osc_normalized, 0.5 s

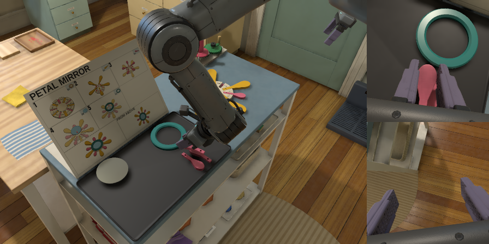R 404 -342 136, 22 29 -93, 74 -67 -3, 94. L 164 468 65, 50 32 -80, 55 -84 0, 28. Base. Camera -431 747 813, 64 -30 -71, -42 -91 0

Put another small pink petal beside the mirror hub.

[0.000, 0.000, 0.000, 0.000, 0.000, 0.000, -1.00, 0.494, -0.511, 0.021, -0.001, -0.003, 0.485, 0.61, 0.000, 0.000, 0.000]
